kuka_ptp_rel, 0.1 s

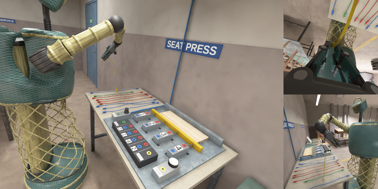R joints 123 -9 71 86 -17 -89 62, 443 313 403, -62 -16 -77, 25 -97 0, 14. Torso joints 716. Base. Camera 367 -1215 649, 31 87 -38, 95 -29 12

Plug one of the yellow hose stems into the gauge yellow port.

PTP_REL {A1 -0.83, A2 -0.92, A3 -0.50, A4 -3.61, A5 -0.44, A6 -2.22, A7 -1.17}
GRIP(0.3)
SET_torso({t1 1.6})
